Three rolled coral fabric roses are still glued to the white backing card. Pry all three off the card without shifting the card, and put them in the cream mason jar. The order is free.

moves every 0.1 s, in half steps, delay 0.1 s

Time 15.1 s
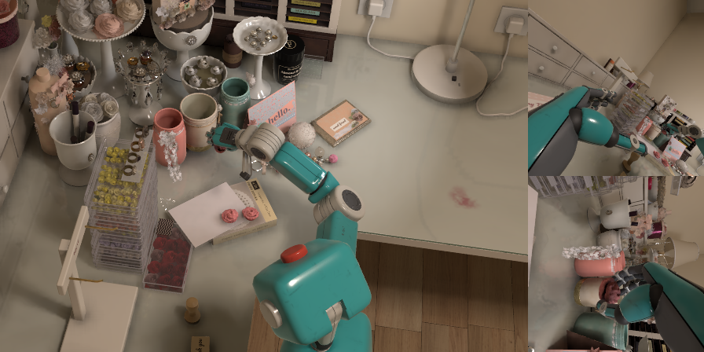C553 R496868549491587548407475527027t510513581i513549583m503550582r492545581l482545572e557863503 L473858406531484594594517471064t510508581i514431582m503430583r492430580l481431568e514865328

R483482542500526526500
R481486544500526526500
R481488546500526528500
R481492544500526528500
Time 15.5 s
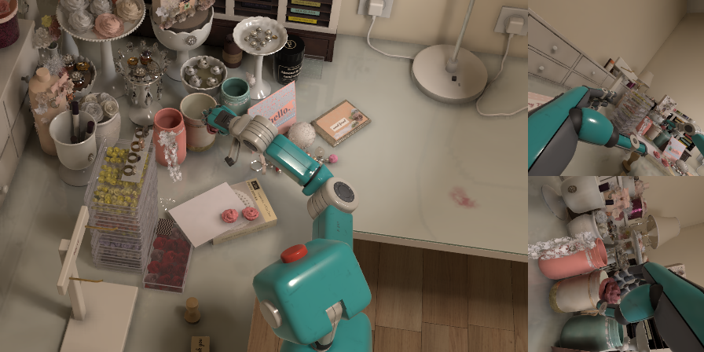C553 R491864559483585550421458544027t510513581i513549583m503550582r492545581l482545572e553858505 L473858406531484594594517471064t510508581i514431582m503430583r492430580l481431568e514865328

R481496546500528528500
R483498546500528528500e458440501
R485500548500526526500e440444497
R483500546500526526500e422464491
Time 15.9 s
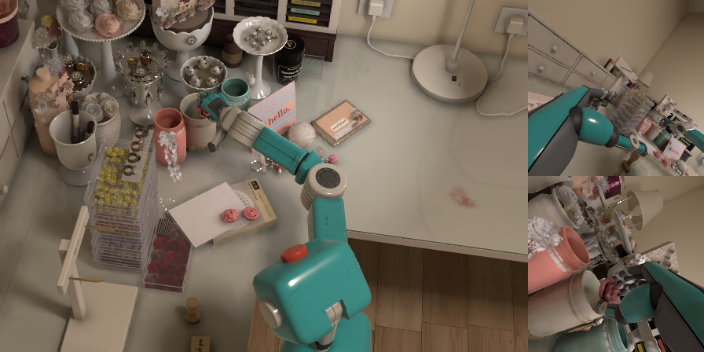C553 R487864569477581554441445558027t510513581i513549583m503550582r492545581l482545572e547848506 L473858406531484594594517471064t510508581i514431582m503430583r492430580l481431568e514865328

R481502538498522524500
R486502528498518520500
R492498514502510512500
R500496502502504506500
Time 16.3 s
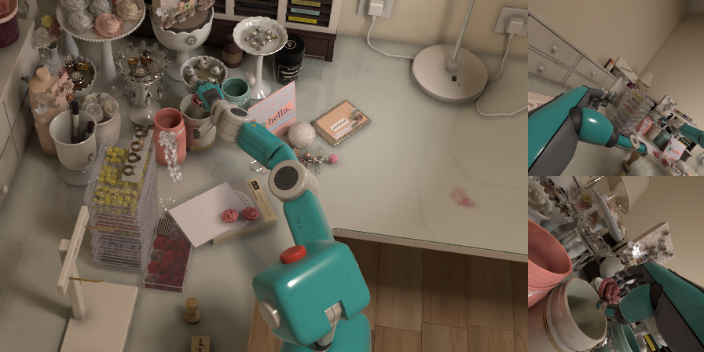C553 R483865578473578557460437567026t510513581i513549583m503550582r492545581l482545572e531845504 L473858406531484594594517471064t510508581i514431582m503430583r492430580l481431568e514866328

R504498498
hold
R504498496
hold
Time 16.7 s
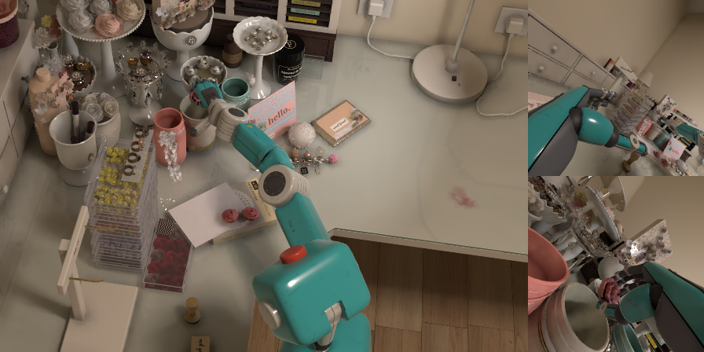C553 R482865579472577558463436567026t510513581i513549583m503550582r492545581l482545572e529846503 L474858406531484594594517471064t510508581i514431582m503430583r492430580l481431568e514866328

hold
R504510496
R504522496
R502526496
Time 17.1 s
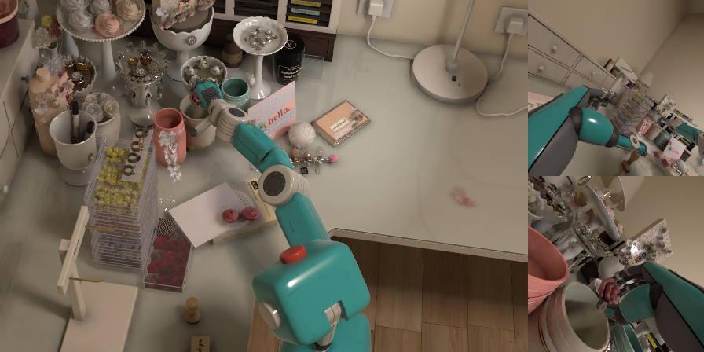C553 R482865579472577558463436567026t510513581i513549583m503550582r492545581l482545572e528846503 L473858406531484594594517471064t510508581i514431582m503430583r492430580l481431568e514866328

R502524496
R502514494
R504504494
hold
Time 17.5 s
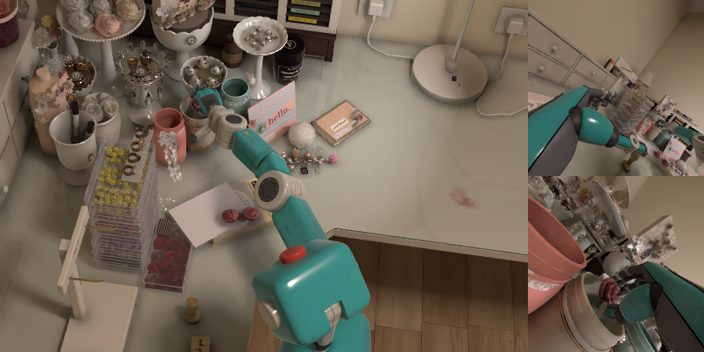C553 R482871580472577557463436567026t510513581i513549583m503550582r492545581l482545572e527850502 L473858406531484594594517471064t510508581i514431582m503430583r492430580l481431568e514866328

hold
hold
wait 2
Rt500506500m500498500
Rt500502500i500499500m500499500
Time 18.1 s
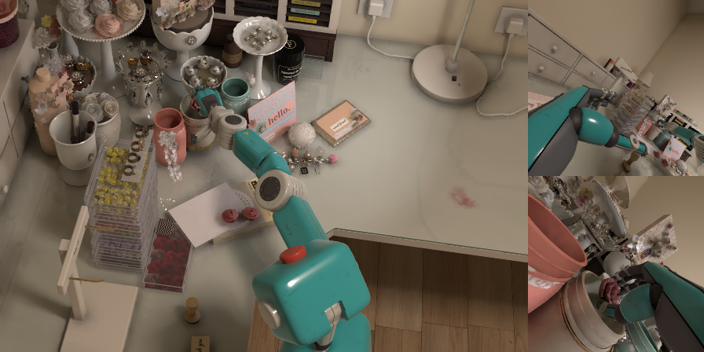C553 R482871580472577557463436567026t510513581i513549583m503550582r492545581l482545572e527850503 L473858406531484594594517471064t510508581i514431582m503430583r492430580l481431568e514866328

Rt500499500i500501500m500501500r500501500l500501500
Rt500497500i500504500m500503500r500504500l500504500
Rt500495500i500505500m500506500r500506500l500506500
Rt500493500i500506500m500506500r500512500l500511500
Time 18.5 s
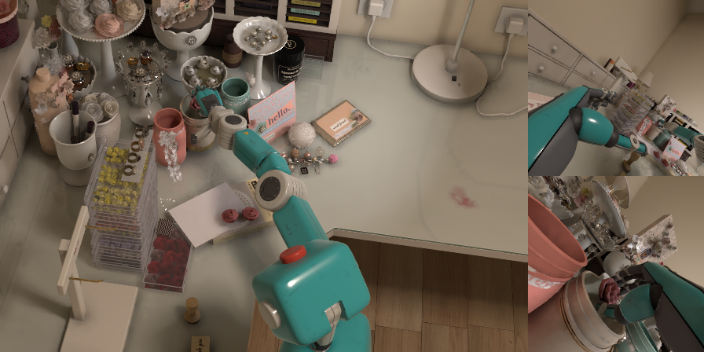C553 R482871580472577557463436567030t510511582i513551583m503551583r492546581l482546572e527850503 L473858406531484594594517471064t510508581i514431582m503430583r492430580l481431568e514866328

Rt500495500
Rl501506500
hold
Rl500501500
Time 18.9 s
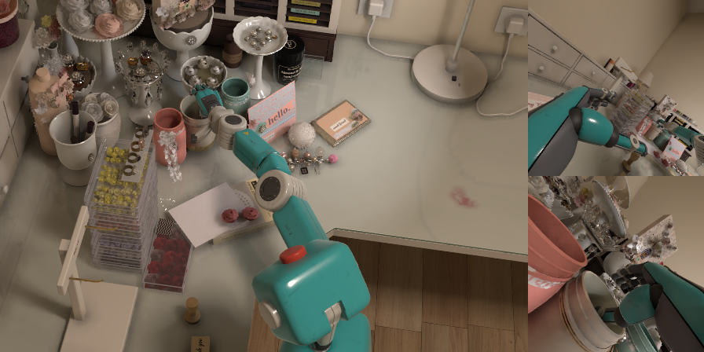C553 R482871580472577557463436567041t509505582i513556583m503557583r492557581l482557572e527850503 L473858406531484594594517471064t510508581i514431582m503430583r492430580l481431568e514866328

R502494494l500501500
R502484494502494498500
R504472492502490496500
R504468490502488496500
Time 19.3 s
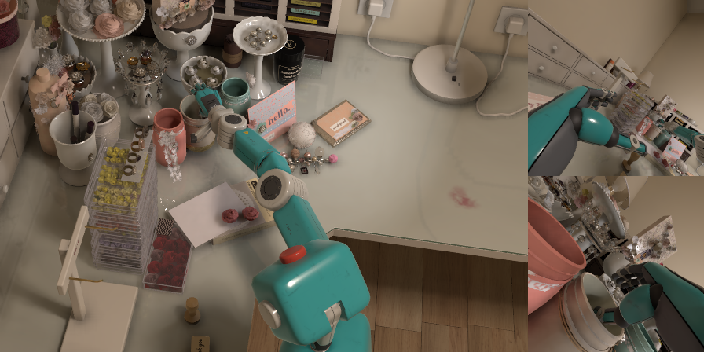C553 R482870579471577557461436566042t509505582i513556583m503557583r492558581l482559572e528849503 L473858406531484594594517471064t510508581i514431582m503430583r492430580l481431568e514866328

R508470490502488494500
R510474486504484492500 Le498502500
R512476478506480492500
R512482470506476490500
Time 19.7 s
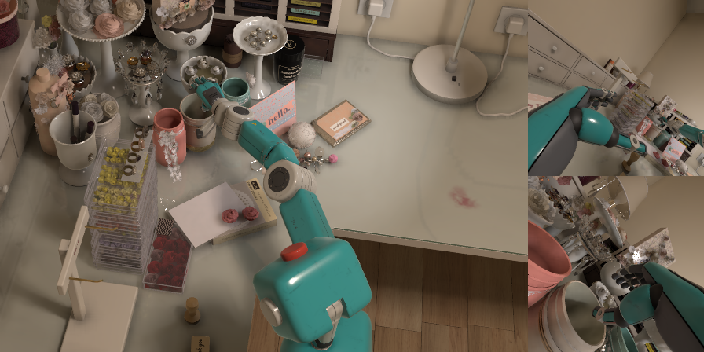C553 R483863578469577556452436561042t509505582i513556583m503557583r492558581l482559572e532842503 L473858406531484594594517471064t510508581i514431582m503430583r492430580l481431568e515865328

R513484460508470490500
R517490454508466488500
R519494452508466486500
R523494454508466486500
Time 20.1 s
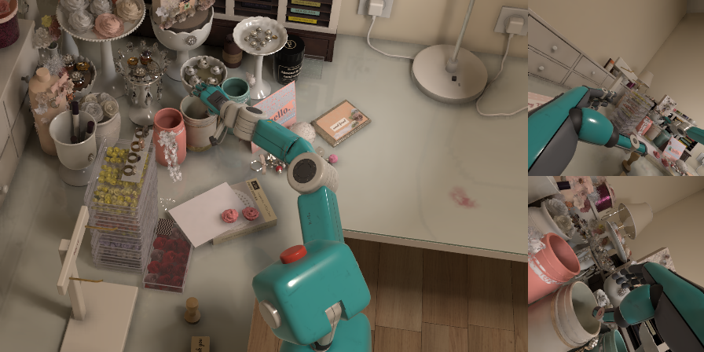C553 R484862572464576554439437548042t510505582i513556583m503557583r492558581l482559572e543837504 L473858406531484594594517471064t510508581i514431582m503430583r492430580l481431568e514866328

R521496454508466486500
R521496454508466486500
R521498454508466486500
R521500456508466486500
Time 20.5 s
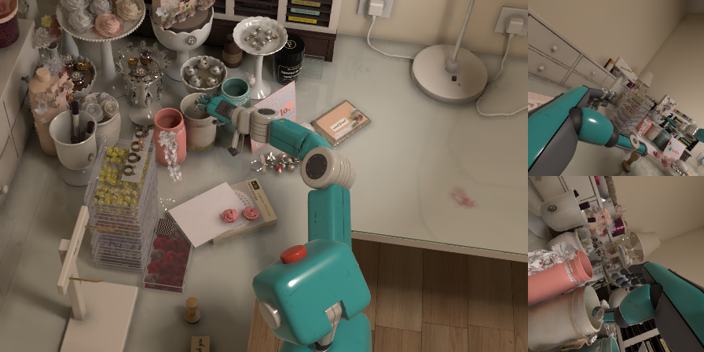C553 R488861562459577548421443524042t510505582i513557583m503557583r492558581l482559572e549829502 L473858406531484594594517471064t510508581i514431582m503430583r492430580l481431568e514866328

R519504456508466486500
R517504458508464486500
R517506458510464486500
R517508458508466486500
